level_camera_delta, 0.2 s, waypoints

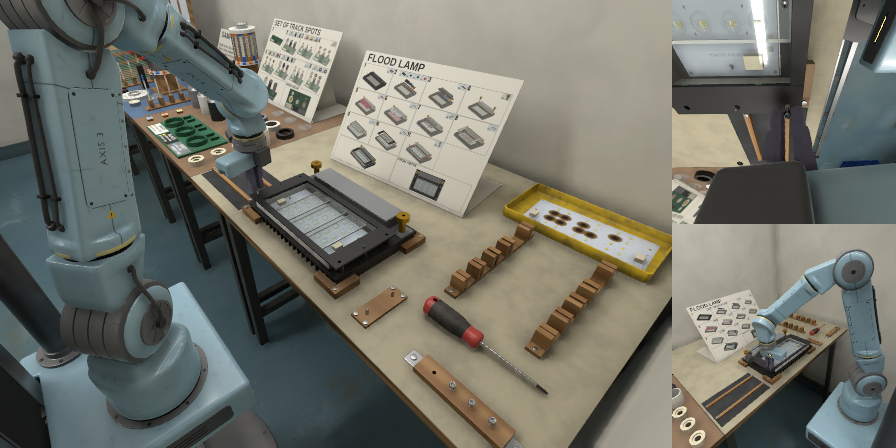R -187 422 704, 0 100 0, -64 0 -77, 8. Base. Camera 499, -2 61 79, 100 3 0

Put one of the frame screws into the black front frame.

R500503500500500500493 B500500500
